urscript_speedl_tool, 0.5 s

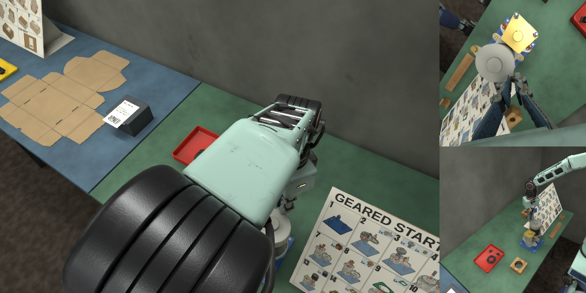R 79 650 329, 0 100 -1, -34 1 94, 10. Base. Camera 1719, -8 79 61, 100 10 0

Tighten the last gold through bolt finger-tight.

speedl(in_tool([0.000, 0.000, 0.000, -0.01, 0.01, 0.94]), a=5)
rq_move(243)
set_base([0.000, 0.000, 0.000])
